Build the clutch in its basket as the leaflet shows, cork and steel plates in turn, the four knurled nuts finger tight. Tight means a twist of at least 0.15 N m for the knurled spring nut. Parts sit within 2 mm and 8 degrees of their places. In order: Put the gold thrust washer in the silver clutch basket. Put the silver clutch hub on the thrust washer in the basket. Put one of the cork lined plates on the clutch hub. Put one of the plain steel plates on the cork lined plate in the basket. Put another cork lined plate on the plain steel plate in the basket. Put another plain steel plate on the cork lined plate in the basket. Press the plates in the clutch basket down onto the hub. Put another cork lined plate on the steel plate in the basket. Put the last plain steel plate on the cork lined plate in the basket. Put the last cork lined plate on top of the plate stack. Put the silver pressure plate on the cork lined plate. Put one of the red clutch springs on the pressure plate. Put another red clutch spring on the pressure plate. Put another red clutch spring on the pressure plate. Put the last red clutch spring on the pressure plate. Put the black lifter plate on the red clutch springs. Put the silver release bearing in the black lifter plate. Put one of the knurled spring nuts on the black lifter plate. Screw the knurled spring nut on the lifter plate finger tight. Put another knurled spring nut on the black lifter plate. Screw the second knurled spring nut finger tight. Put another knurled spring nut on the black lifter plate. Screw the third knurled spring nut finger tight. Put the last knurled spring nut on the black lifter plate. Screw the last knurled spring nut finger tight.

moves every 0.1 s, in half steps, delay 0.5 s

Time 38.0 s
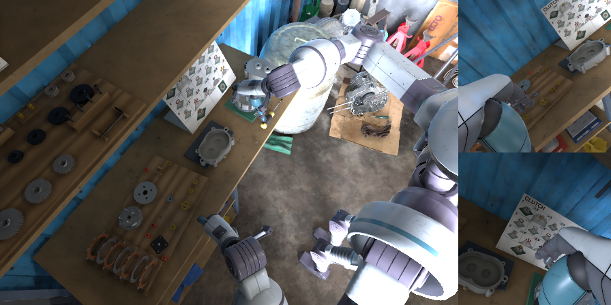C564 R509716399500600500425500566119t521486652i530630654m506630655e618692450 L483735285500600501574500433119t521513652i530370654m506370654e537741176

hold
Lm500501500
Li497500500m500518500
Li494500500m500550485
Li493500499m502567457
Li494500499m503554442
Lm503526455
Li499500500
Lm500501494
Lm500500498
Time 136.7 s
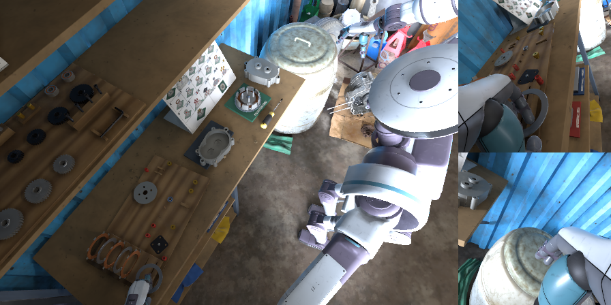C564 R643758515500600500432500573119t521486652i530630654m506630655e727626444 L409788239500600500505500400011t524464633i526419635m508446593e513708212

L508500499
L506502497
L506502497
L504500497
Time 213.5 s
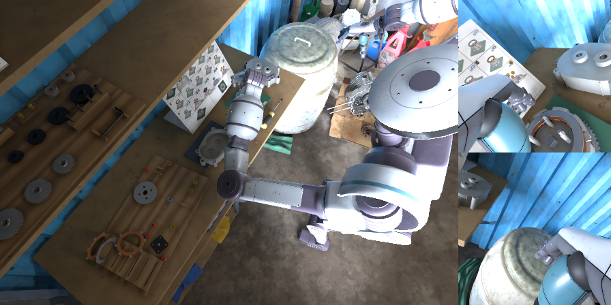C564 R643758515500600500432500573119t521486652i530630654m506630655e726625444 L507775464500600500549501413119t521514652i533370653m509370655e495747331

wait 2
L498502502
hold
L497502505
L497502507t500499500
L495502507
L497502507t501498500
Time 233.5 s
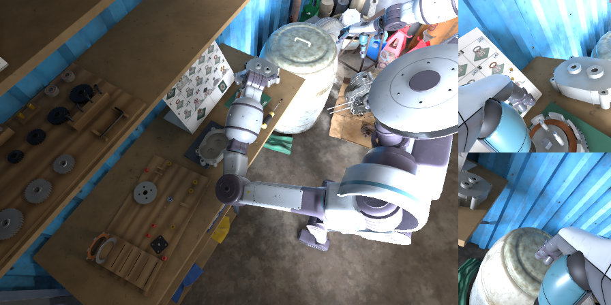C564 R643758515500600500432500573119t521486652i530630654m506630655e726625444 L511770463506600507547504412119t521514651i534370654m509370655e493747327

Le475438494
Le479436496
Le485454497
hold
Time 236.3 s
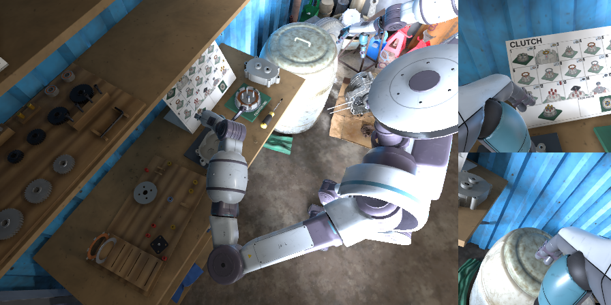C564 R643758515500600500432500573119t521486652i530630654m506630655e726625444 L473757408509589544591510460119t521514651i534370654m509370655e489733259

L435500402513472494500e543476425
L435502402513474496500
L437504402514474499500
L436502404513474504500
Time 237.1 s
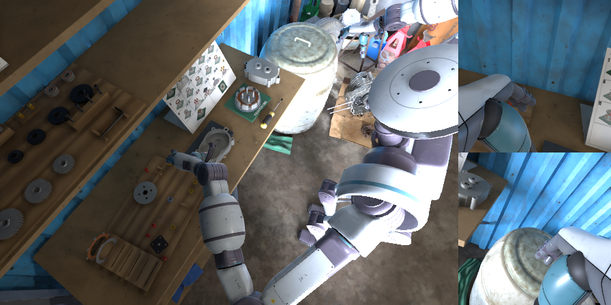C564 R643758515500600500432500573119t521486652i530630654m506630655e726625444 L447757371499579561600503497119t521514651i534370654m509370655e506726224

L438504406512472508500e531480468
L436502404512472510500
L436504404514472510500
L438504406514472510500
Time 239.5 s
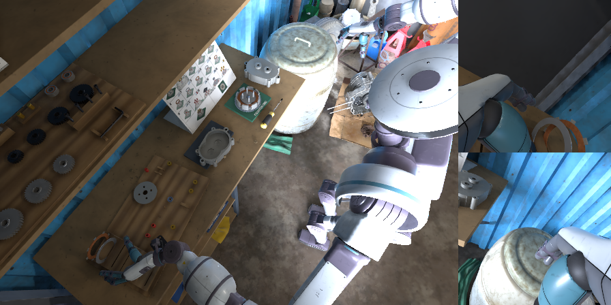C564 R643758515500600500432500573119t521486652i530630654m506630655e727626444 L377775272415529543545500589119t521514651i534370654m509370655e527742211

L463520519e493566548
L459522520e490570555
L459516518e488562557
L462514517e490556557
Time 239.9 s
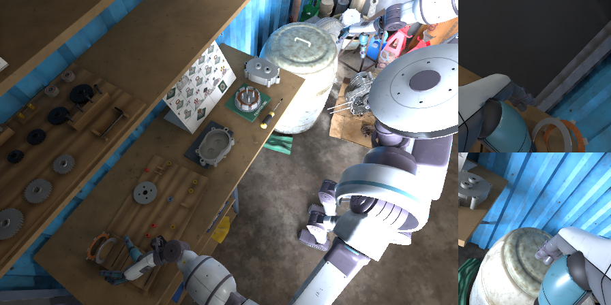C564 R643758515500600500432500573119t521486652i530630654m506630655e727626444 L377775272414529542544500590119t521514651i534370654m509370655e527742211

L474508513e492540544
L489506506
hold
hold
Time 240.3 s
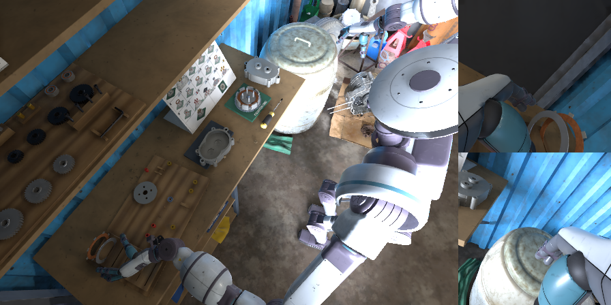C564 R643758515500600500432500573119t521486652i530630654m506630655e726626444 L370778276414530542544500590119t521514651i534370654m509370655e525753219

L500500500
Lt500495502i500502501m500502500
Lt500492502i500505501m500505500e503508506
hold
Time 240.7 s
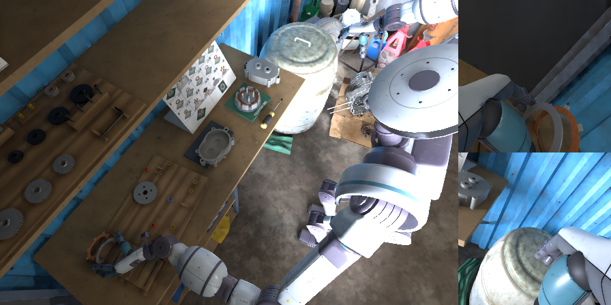C564 R643758515500600500432500573119t521486652i530630654m506630655e726625444 L365781278414530542544500590119t521514651i534370654m509370655e523761227

Li500505500m500505500e503512508
Lt500497500i500504500m500505500
Lt500497500i500504500
Lt500497500i500504500m500505500
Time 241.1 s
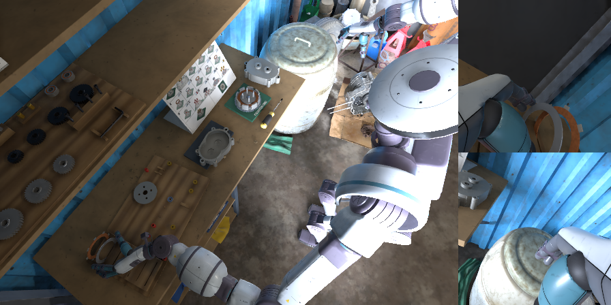C564 R643758515500600500432500573119t521486652i530630654m506630655e726625444 L365780278414529542544500590119t521511653i534372654m509371655e523761228

Lt500502500i500499500m500505500
Li500499500m500505500
Lt500499500i500501500m500499500
Lt500494501i499504501m500501500
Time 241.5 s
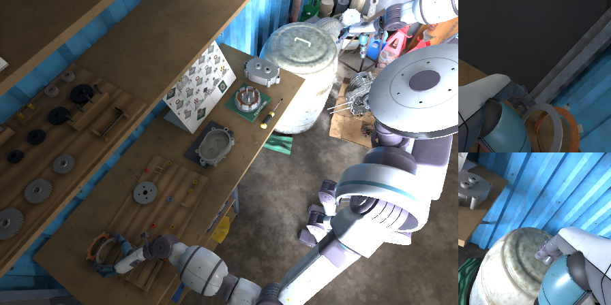C564 R643758515500600500432500573119t521486652i530630654m506630655e726626444 L365780278414529542544500590106t521504654i534378655m509377655e524763229

Lt500490501i499506501m500503500
Lt500489501i500506501m500506500
L500494500
L500486500e503508504
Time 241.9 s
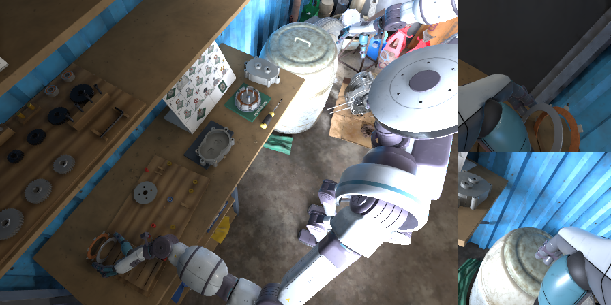C564 R643758515500600500432500573119t521486652i530630654m506630655e726626444 L364780278414529542544500590105t521506653i534378655m509382655e524763229

L500474500e506516509
L500466500e506518511
L500458500
L500460500
L500474500
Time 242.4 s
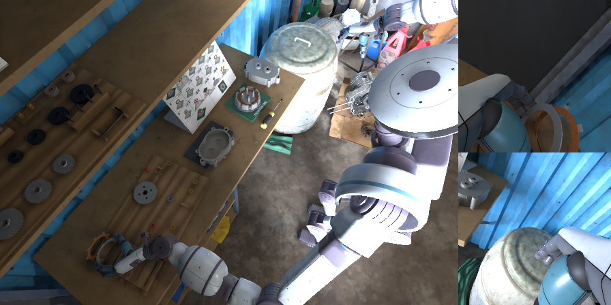C564 R643758515500600500432500573119t521486652i530630654m506630655e726626444 L365780278414529542544500590101t521503654i534381655m509382655e524763229

hold
hold
L502478500500502500500
L505452507497506496500
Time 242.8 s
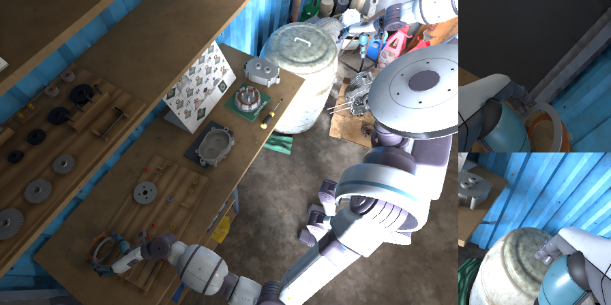C564 R643758515500600500432500573119t521486652i530630654m506630655e726625444 L364774278414529542544500590100t521503653i534381655m509382655e525765230

L521432525493512495500e493450461
L539432548488516492500e496442454
L552444564486520490500e500446457
L556458571486522488500e499452464
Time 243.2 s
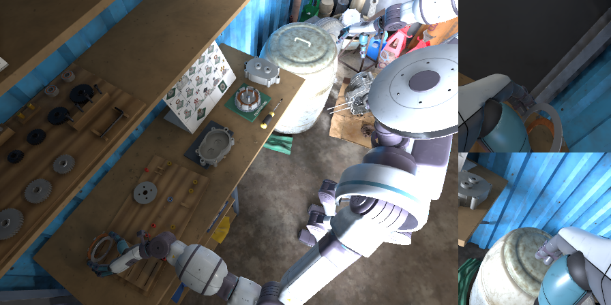C564 R643758515500600500432500573119t521486652i530630654m506630655e726625444 L364771278414529542544500590100t521503653i534381655m509382655e525764230

L556474573483526487500e498450466
L554480572481530485500e496444466
L556482575479532486500e493442471
L563484580479532484500e490450479
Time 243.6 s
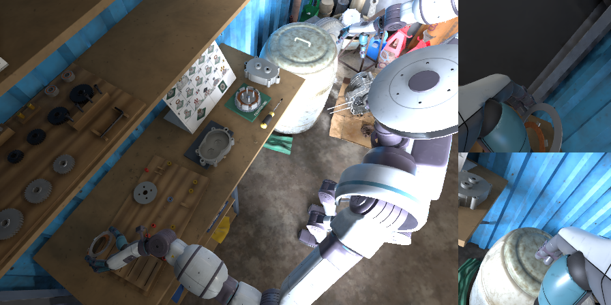C564 R643758515500600500432500573119t521486652i530630654m506630655e726625444 L369759283418534546550503587100t521503653i534381655m509382655e524756223

L567488587479530484500e488460490
L567488589481530485500t502491501i499504500e484470499
L568492591481528487500e481482508
L569496589483526487500e480490514
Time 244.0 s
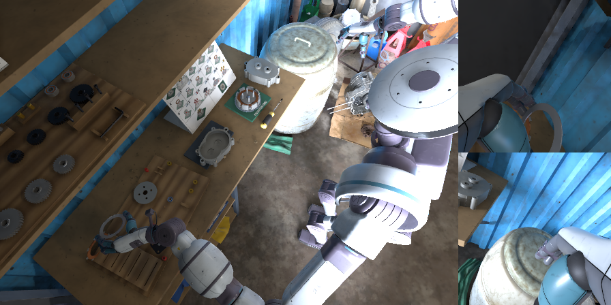C564 R643758515500600500432500573119t521486652i530630654m506630655e726625444 L381753298430546554564508576100t521503653i534381655m509382655e523747216

L568496591483526487500e476496523
L568498591483526487500e473502529
L568498593483526487500e470508536
L568496591483524487500e467508543
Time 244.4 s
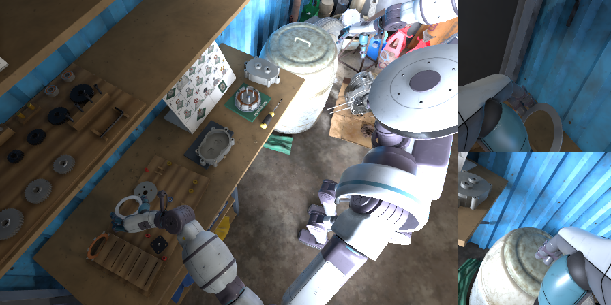C564 R643758515500600500432500573119t521486652i530630654m506630655e727626444 L395751316447561559579511560100t521503653i534382655m509382655e521739214

L568496591483524487500e464510547
L568496591486524488500e463512554
L568498591486524488500t499491501e461514562
L568498591484524489500e459512566
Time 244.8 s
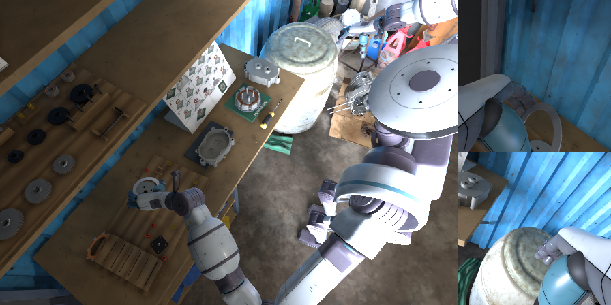C564 R643758515500600500432500573119t521486652i530630654m506630655e726626444 L410751334463572559589510544100t522502653i534381654m509382655e516738219

L568496591482524491500e458510573
L568496593482524493500e459508577
L570498593484524499500e463508578
L570498593482524503500e466508579
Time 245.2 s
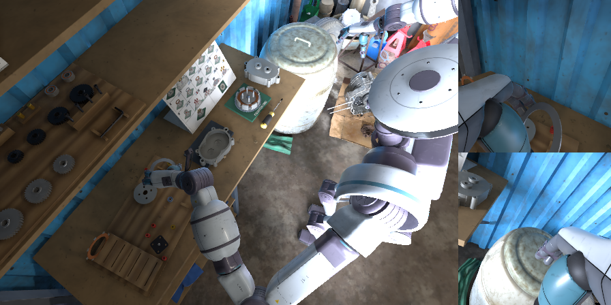C564 R643758515500600500432500573119t521486652i530630654m506630655e726626444 L423750351477580555595507529100t522502653i534381654m509382655e509741229

L571498591481524508500e466506583
L572498593481524508500e468502589
L572498593483522507500e470502593
L570496593483522505500e473498596
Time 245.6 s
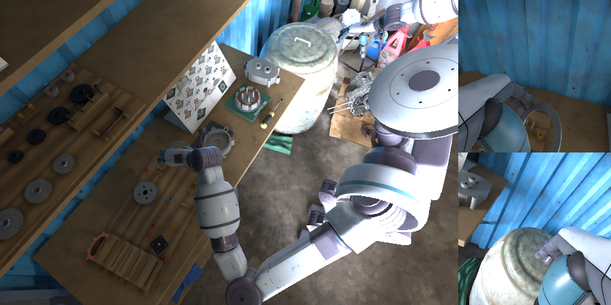C564 R643758515500600500432500573119t521486652i530630654m506630655e726625444 L439750372493588547599503510100t521502653i534381654m509382655e500743243

L572500593483524505500e476494600
L570498593483524507500e478490602
L572500593481524508500e481488605
L572498593481524508500e485484608
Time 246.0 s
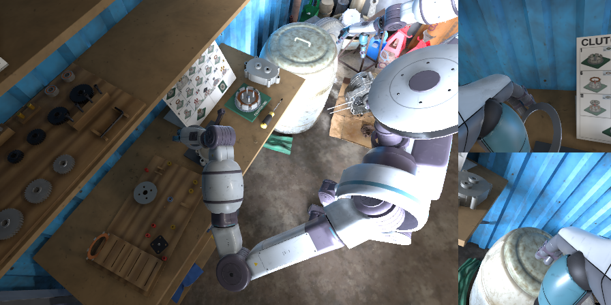C564 R643758515500600500432500573119t521486652i530630654m506630655e726625444 L454750390496593536599508493100t521502653i534381654m509382655e493744261

L572500595481524508500e491482609
L572502595481526508500e495480609
L572506593479528508500e499476608
L571508589477530508500e503474605
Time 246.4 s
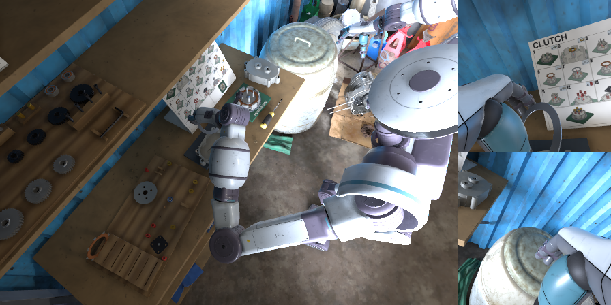C564 R643758515500600500432500573119t521486652i530630654m506630655e726626444 L469750409496597524596510475100t521502653i534381654m509382655e488743281

L566510585477530510500e508472600
L563514580479528510500e511474594
L561518576481526508500e516478589
L560524574481526508500e521484584
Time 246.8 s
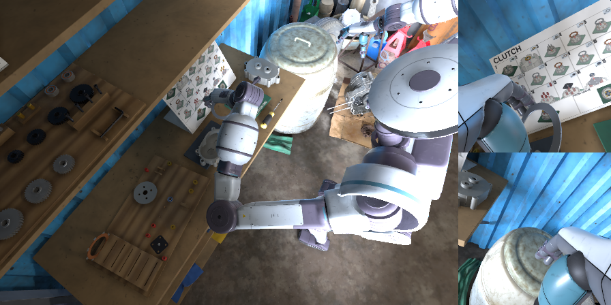C564 R643758515500600500432500573119t521486652i530630654m506630655e727626444 L484750428493599511590511457100t521502653i534381654m509382655e486740304

L558538575485522507500e527492580
L556554571487518506500
L540566550489516504500
L523568526492514503500
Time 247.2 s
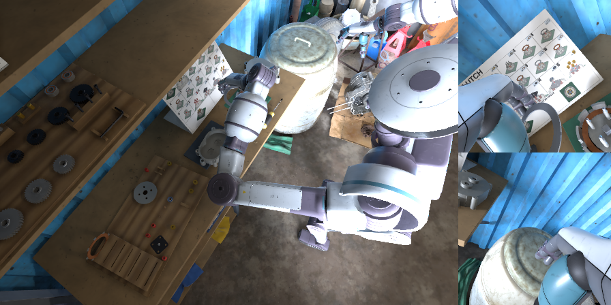C564 R643758515500600500432500573119t521486652i530630654m506630655e726626444 L498753445487599497578508438100t521502653i534381654m509382655e487734326

L507564507
L500550500500502500500e505520493
L498528498
hold
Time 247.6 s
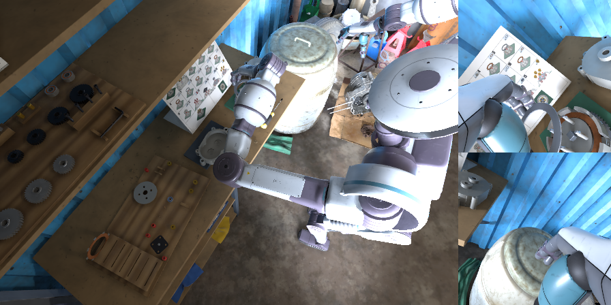C564 R643758515500600500432500573119t521486652i530630654m506630655e726626444 L510761460480597487567503426100t521502653i534381654m509382655e493732343

hold
L500500500
hold
L500500500498500502500
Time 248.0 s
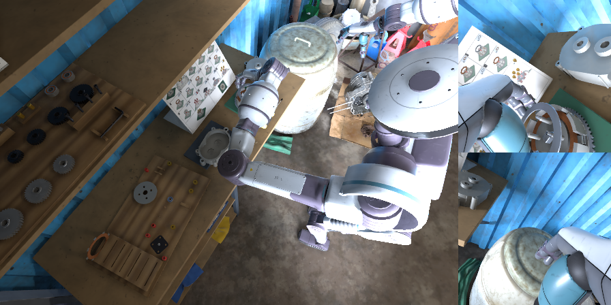C564 R643758515500600500432500573119t521486652i530630654m506630655e726625444 L513773463478596484562501422100t521502653i534381654m509382655e496737345

L500500502497500505500
L500500502497500505500
L498502500497500505500
L498500500497500505500
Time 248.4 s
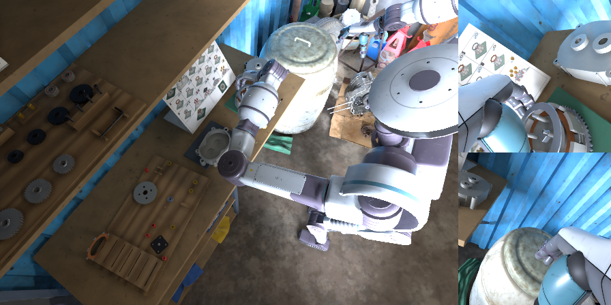C564 R643758515500600500432500573119t521486652i530630654m506630655e727626444 L513775463478596484562501422100t521502653i534381654m509382655e496737345

L500500500
hold
hold
Lt500495501i500502501m500503500
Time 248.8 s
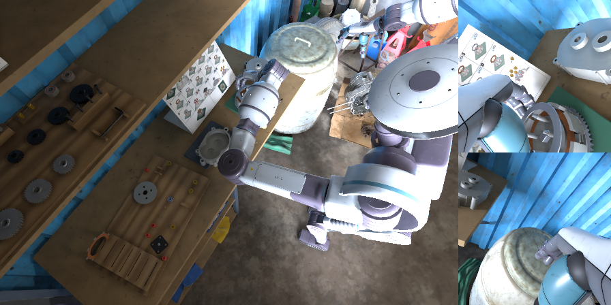C564 R643758515500600500432500573119t521486652i530630654m506630655e726626444 L512775463476596483562501422100t521502653i534381654m509382655e496737346

Lt499500500i500501500m500501500
Lt500501500i500499500m500499500
hold
Lt501500500i500498500m500498500
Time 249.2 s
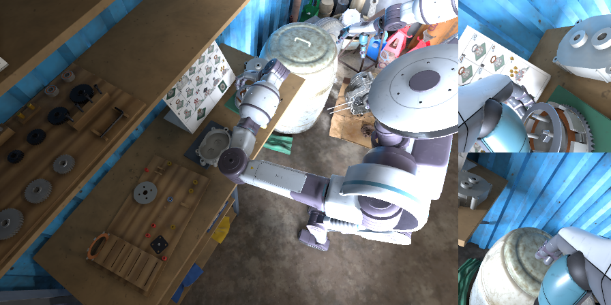C564 R643758515500600500432500573119t521486652i530630654m506630655e726626444 L512775463474595481562502422100t521502653i534381654m509382655e496736347

Lt500501500
Lt500505500i500495500m500494500
Lt500508499i500494500m500491500
Lt500508499m500491500
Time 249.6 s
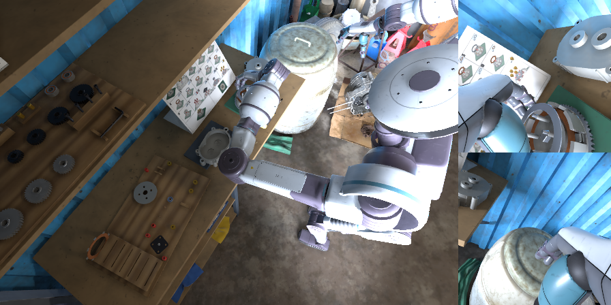C564 R643758515500600500432500573119t521486652i530630654m506630655e726626444 L512775463474595481562502422103t521504653i534380654m509381655e496736347

Li500496500
Li500497499
hold
hold
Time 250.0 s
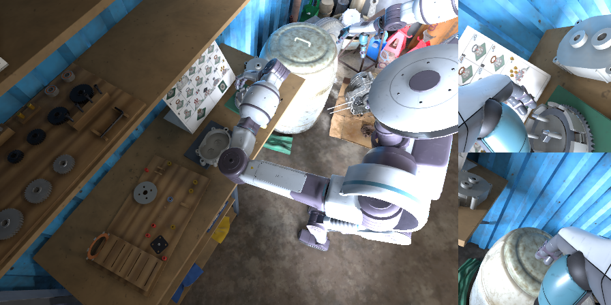C564 R643758515500600500432500573119t521486652i530630654m506630655e726626444 L512775463474595481562502422110t521508653i534376655m509377655e496736347

hold
hold
hold
L500494500
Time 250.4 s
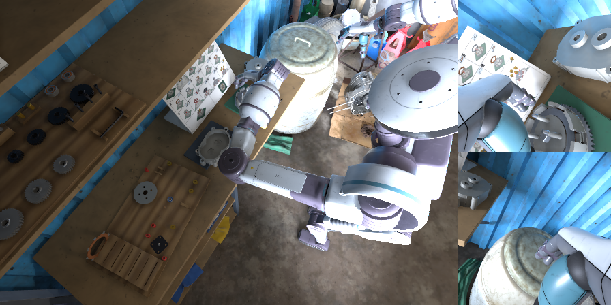C564 R643758515500600500432500573119t521486652i530630654m506630655e726626444 L512775463474595481562502422119t521514652i534371654m509370655e496736347

L500484500
L500476500
L500474500
L500480500
L500488500
hold
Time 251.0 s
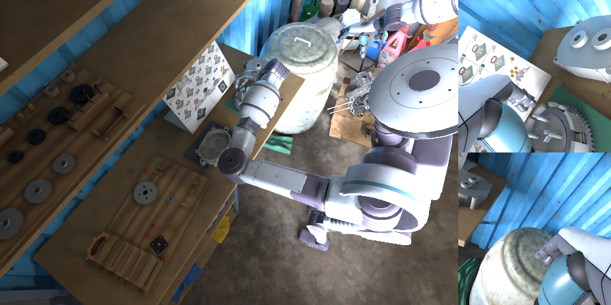C564 R643758515500600500432500573119t521486652i530630654m506630655e726626444 L512774463474595481562502422119t521514652i534374655m509370655e496736347

hold
hold
L492482491504496497500
L484464479508492497500e484488479
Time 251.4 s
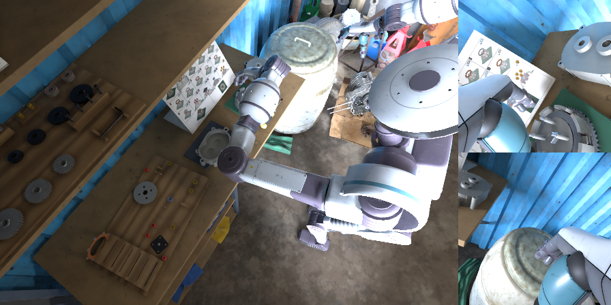C564 R643758515500600500432500573119t521486652i530630654m506630655e726626444 L512770463474595481562502422119t521514652i534374655m509370655e496734348

L465454454509488496500e473486452
L449460434509486496500e469494430
L442468425513482494500e470506416
L444480425517478491500e476518415
L444486427521474490500e482524412
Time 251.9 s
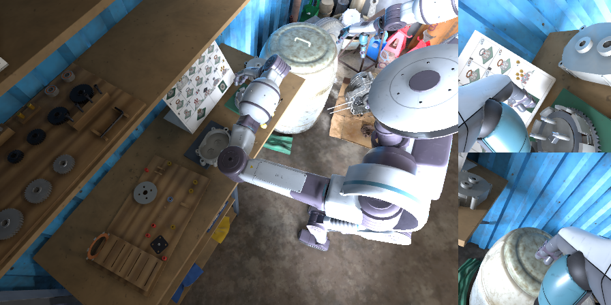C564 R643758515500600500432500573119t521486652i530630654m506630655e726626444 L512768463475595482563502422119t521514652i534374655m509370655e496734347

L442488425521472490500e485526409
L439492420521472490500e491526404
L436494414523472490500e493526398
L431496409523472492500e499524392
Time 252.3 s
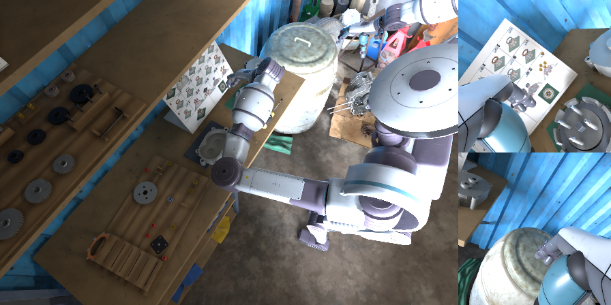C564 R643758515500600500432500573119t521486652i530630654m506630655e727626444 L503760451479597488571506429119t521514652i534374655m509370655e490732334

L430498407521472492500e503522392
L430498407519474492500e507518393
L431500409519476492500e511514392
L431500409519476492500e515512394
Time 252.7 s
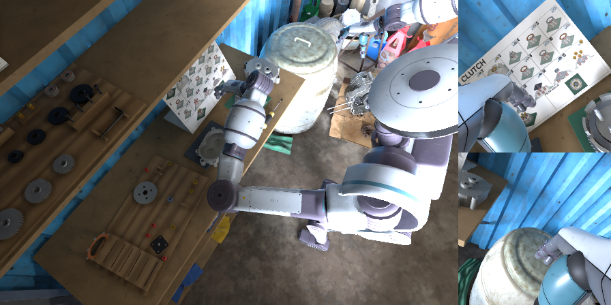C564 R643758515500600500432500573119t521486652i530630654m506630655e727626444 L491757436488599500583510445119t521514652i534374655m509370655e487738315

L430500407517476493500e520508397
L430502407517478491500e524504398
L430502407519478492500e526500400
L432502407519476492500e529500403
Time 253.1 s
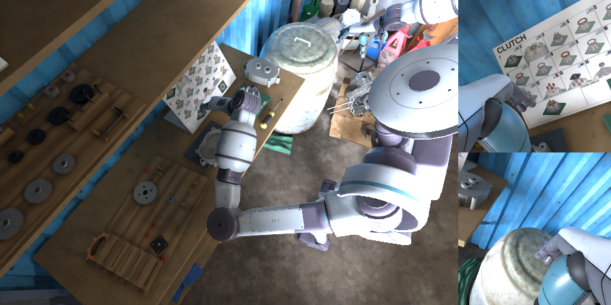C564 R643758515500600500432500573119t521486652i530630654m506630655e726625444 L477756418493599514593511465119t521514652i534374655m509370655e487743292

L432502407519476492500e530496409
L431500409519476492500e533492413
L432504409517476493500e534490417
L432502409518476497500e536488418
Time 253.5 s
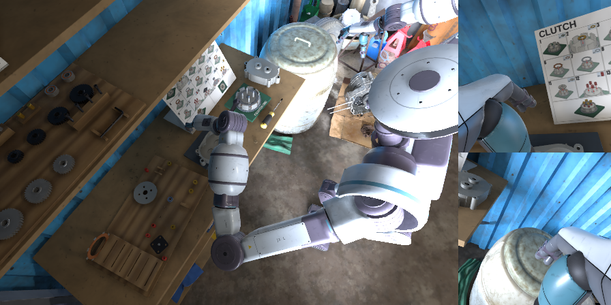C564 R643758515500600500432500573119t521486652i530630654m506630655e727626444 L464756401495597524597510480119t521514652i534374655m509370655e491744270

L432502407519478503500e540488419
L434502406518478507500e543486423
L436502408516476511500e542486429
L437502410517476513500e541484434
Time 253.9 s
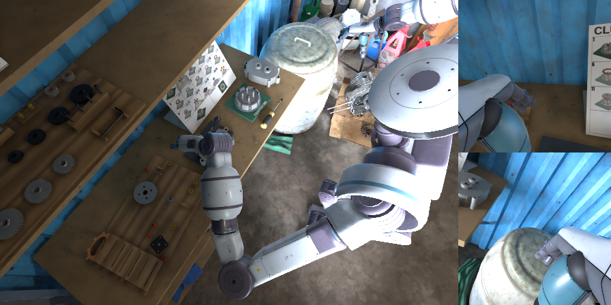C564 R643758515500600500432500573119t521486652i530630654m506630655e726625444 L450757383496593537600505498119t521514652i534374655m509370655e497744250

L435504410517476513500e540484440
L434502408517476513500e539484446
L434504408516476511500e536486453
L437504410516476511500e533488459
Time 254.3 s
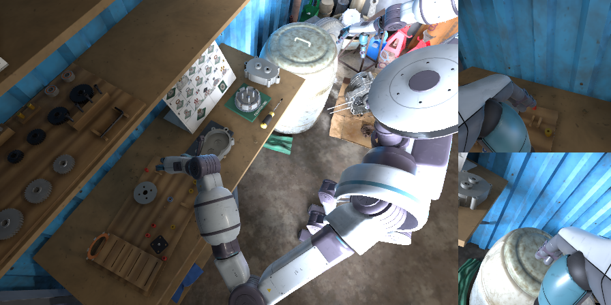C564 R643758515500600500432500573119t521486652i530630654m506630655e726625444 L434757362489587549599503516119t521514652i534374655m509370655e505741234

L435502410517476513500e530490464
L435504410517476513500e527492471
L435506412519474513500e522498478
L435504410519474515500
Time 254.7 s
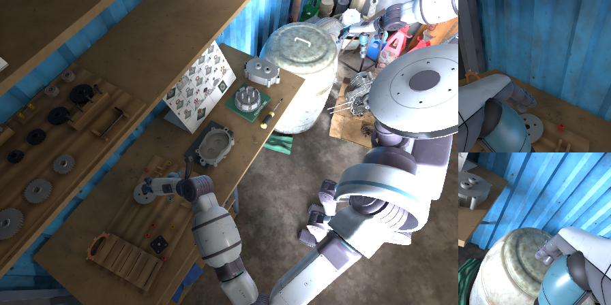C564 R643758515500600500432500573119t521486652i530630654m506630655e727626444 L419757343473579556594508533119t521514652i534374655m509370655e513737221

L437510412519472515500
L438512414519472515500
L441514419521470514500e512536508
L444516425521470514500e509544515
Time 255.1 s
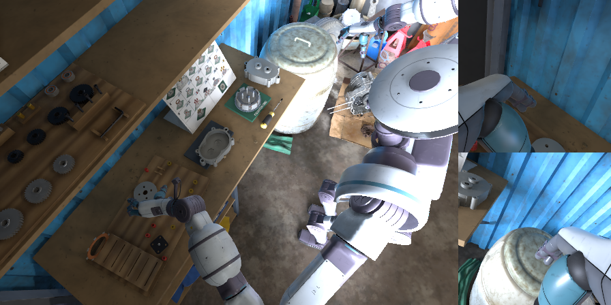C564 R643758515500600500432500573119t521486652i530630654m506630655e726626444 L407757327460570558587510548119t521514652i534374655m509370655e520735213

L447518430521470514500e506552523
L449524434519470515500e503556530
L449528434517472513500
L447540434514478512500
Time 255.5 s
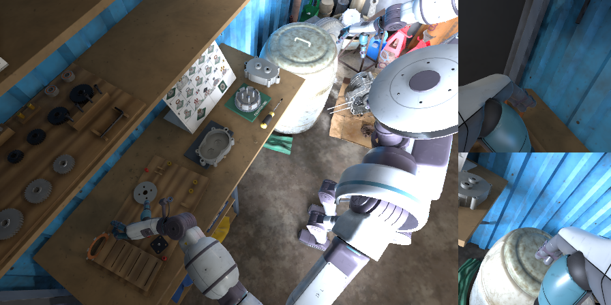C564 R643758515500600500432500573119t521486652i530630654m506630655e726626444 L391758306441556558574510566119t521514652i534374655m509370655e524737211

L450550436512482510500
L465556454510484508500
L482552477509486506500e511572551
L495536495e510556541
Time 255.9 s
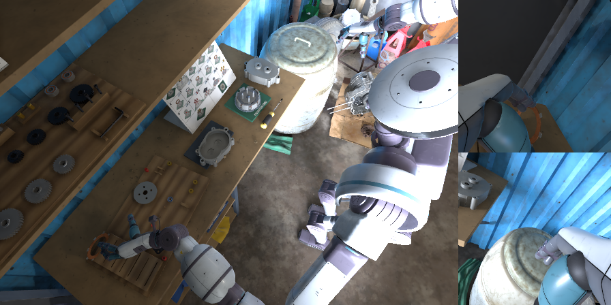C564 R643758515500600500432500573119t521486652i530630654m506630655e726625444 L379761291425541552559505581119t521514652i534374655m509370655e525746214

Le504528522
L500498502
L500500502500498500500
hold
